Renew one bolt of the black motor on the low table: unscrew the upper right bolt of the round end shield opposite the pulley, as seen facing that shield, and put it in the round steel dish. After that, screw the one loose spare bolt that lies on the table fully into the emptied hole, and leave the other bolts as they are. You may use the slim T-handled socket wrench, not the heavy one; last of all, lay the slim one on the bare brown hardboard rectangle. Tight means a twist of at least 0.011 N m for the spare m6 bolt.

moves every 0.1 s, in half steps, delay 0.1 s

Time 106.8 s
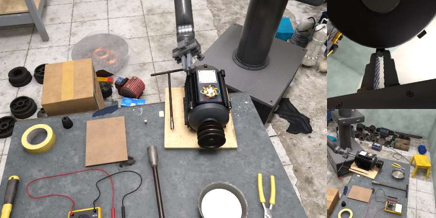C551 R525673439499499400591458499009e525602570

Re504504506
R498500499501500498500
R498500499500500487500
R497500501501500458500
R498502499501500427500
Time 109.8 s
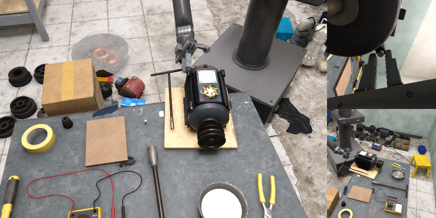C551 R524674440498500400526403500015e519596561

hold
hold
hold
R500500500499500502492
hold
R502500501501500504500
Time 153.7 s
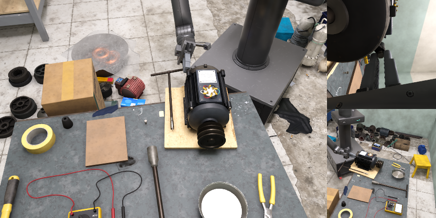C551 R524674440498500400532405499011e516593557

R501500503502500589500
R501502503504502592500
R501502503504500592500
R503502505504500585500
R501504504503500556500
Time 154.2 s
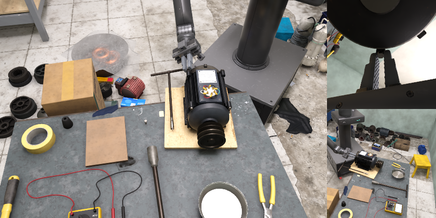C551 R525673440498500400590457498011e521597565

hold
R499504504
hold
hold
R499504502501502503500
R497504501501502503510
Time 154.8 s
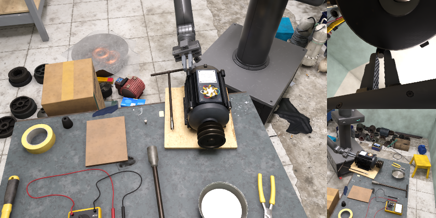C551 R525673440498500400594466498011e521598566

R497504501502500501504
R497504501503500499500
R497504501501500496500
R497504501501500490500
R498502499500500460500
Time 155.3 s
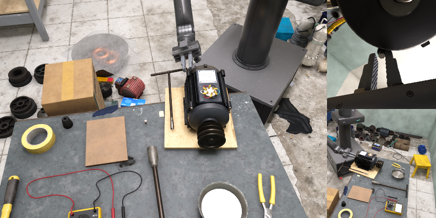C551 R525674440498500400592462498015e521598565

R498502499500502429500
R496502499501502414500
R496502499499502411500
R496502501499502411500
R496504501499500418491
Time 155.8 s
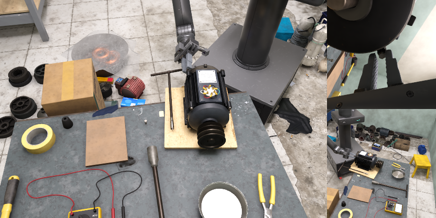C551 R524674440497501400541409498015e517593559

R496502499500500449500
hold
R500502500499502502500
R499504502502502513500
R499502502503500543500
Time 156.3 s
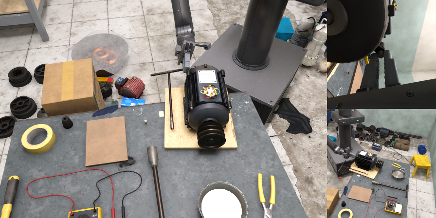C551 R524674440497500400523403500011e516593557

R499502502503500575500
R501502503502500589500
R501502503502500591500
R503502503504500592500
R503504505504500585500
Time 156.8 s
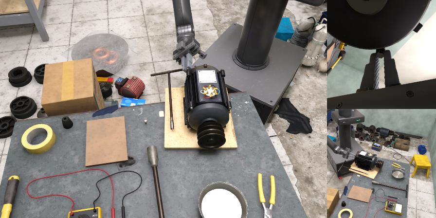C551 R524673440498500400583445498011e520596563

R501504504503500556500
hold
hold
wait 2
R499504504
R500504506
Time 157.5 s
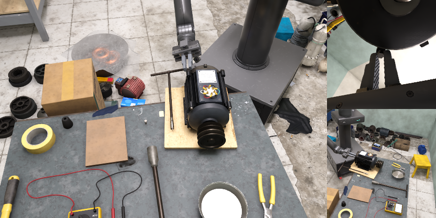C551 R525673440498500400594466498011e521598566

R499504508
hold
R498500506
hold
hold
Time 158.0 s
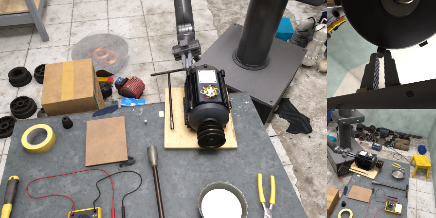C551 R525674441498501400594466498011e522597567

hold
R499500515
R500500527
R500494525505496497500
R499488516508490494500
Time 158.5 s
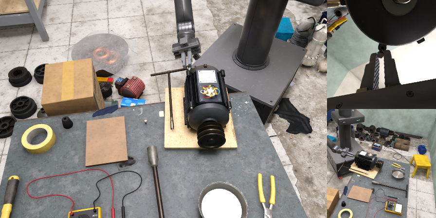C551 R525673446499502400594466498011e522594569

R496482507514482490500
R495476503521476486500
R493472502526472483500
R491468501528470480500
R491468501528470480500
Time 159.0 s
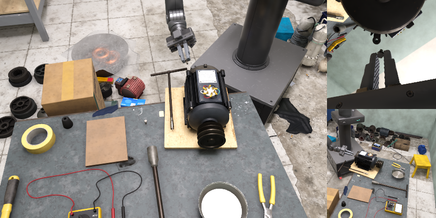C551 R523667447522520404587452510011e511568554

R492466504528470480500
R492464504530470480500
R492464504530468480500
R492464506528468480500
R492464506528470480500
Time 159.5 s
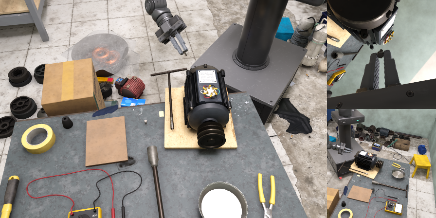C551 R521658449552536423572433517011e508542527

R494464498530470480500
R499464485530472485500
R510470451529480495500
R521478416525490508500e532452401
R529488398517500518500
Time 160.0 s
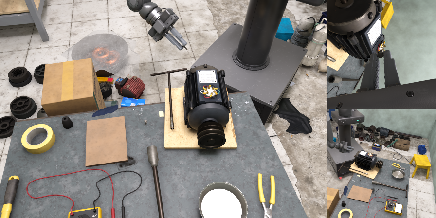C551 R522649439569549446563423511011e513530501

R533496393511508525500
R533500391508510526500
R533500391508510526500
R531498392508512528500
R533498393508512528500
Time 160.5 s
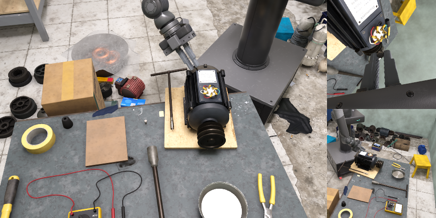C551 R530649410551568447579439499011e522520484

R531498392508512528500
R531498392508512526500
R531498392508512526500
R531496392508510528500e575484411
R533498393508510528500
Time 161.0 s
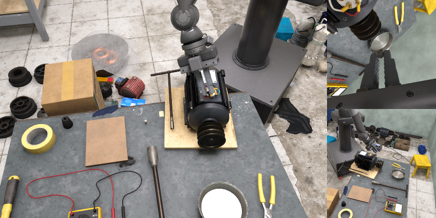C551 R538649381527582450591461486011e537516463

R531498392508512528500
R530498394508512528500
R530496394508510526500
R530504394508510526500
R528516395508512526500
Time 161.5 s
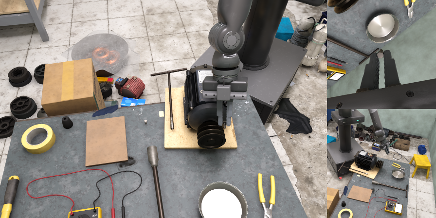C551 R546649352502589455595485474011e571517435

R523540404507510523500
R518566420506506521500
R507592446504504514500
R499606464
R492614479499502502500
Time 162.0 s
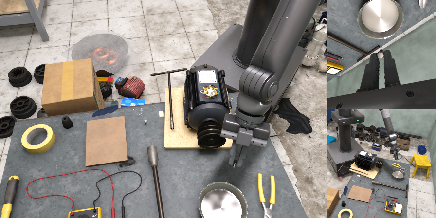C551 R550668333487591460595500469011e595545419

R492616485e491618489
R491614489e491622495
R491610489
R492594493
R493574496
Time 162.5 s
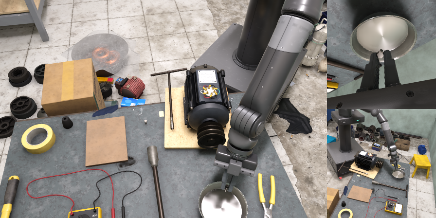C551 R549696329486591460595500468011e593576418

R494556498
R497542503
R499524504
hold
hold
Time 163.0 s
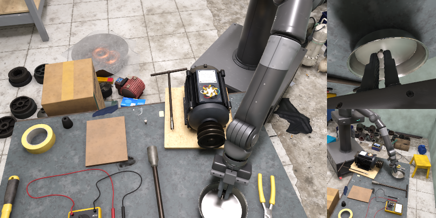C551 R548705329486590460595500468011e591587421

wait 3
R498500499
hold
hold
R500500500
hold
hold
R504498501500498500500
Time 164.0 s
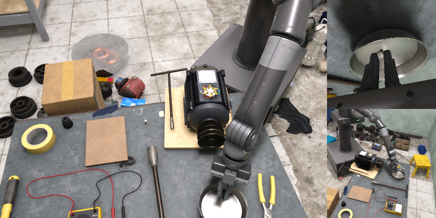C551 R548705329486591460595500468011e591587421

R508498501
R508498501
hold
hold
hold
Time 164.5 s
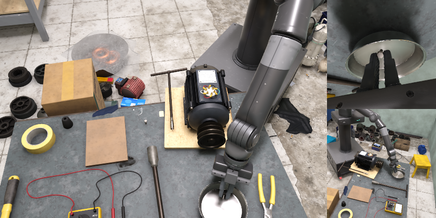C551 R549705329487591460595500469011e592586420

R498500499
R498502499
R500504500
R500504500
R500504500
R500504500
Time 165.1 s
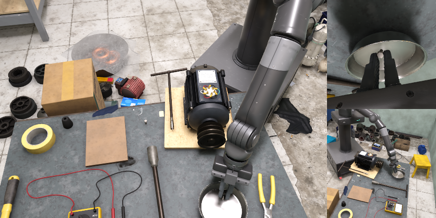C551 R549706329487591460595500469011e592588421

R500504500
R500504500
R500504500
R500500500
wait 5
R500500500500500500511
hold
hold
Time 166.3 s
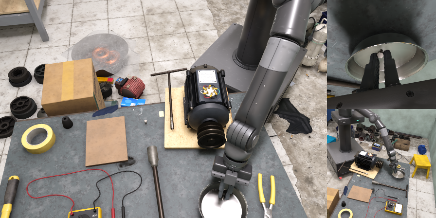C551 R549707329487591460595500469011e591588421

hold
hold
hold
hold
hold
R497476501
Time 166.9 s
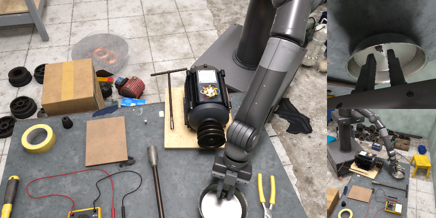C551 R549707329487591460595500469022e591589421

R494450504
R491420508
R490404511
R484388516
R475386525503502499500
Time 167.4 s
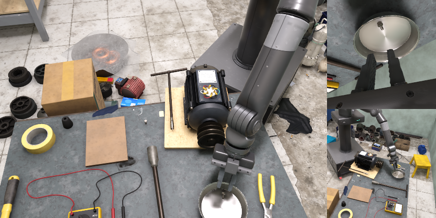C551 R547686331486590459595500469022e590563418

R453408548508510494500
R430442572513516492500e479432512
R413480587515520492500e468464513
R409504592516522490500e458488512
R406516595516522490500e452502512
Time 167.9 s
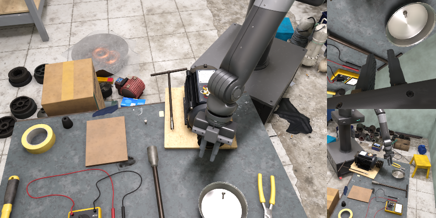C551 R528673350488595470589498455022e582546422

R409518592514522490500e451508514
R411518593514522490500
R410516595516522490500
R410516595516522490500
R411518593516522490500
